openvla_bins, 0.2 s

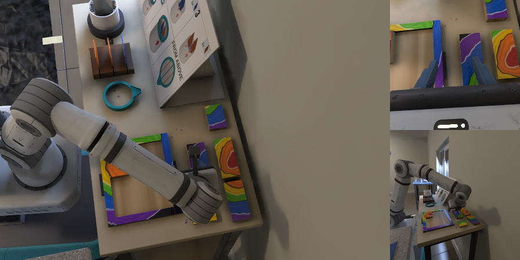R -19 97 1144, -15 -24 96, 98 -16 11, 62. Camera 1138, 4 -43 -90

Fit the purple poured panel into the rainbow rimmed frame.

146 134 130 130 127 130 144
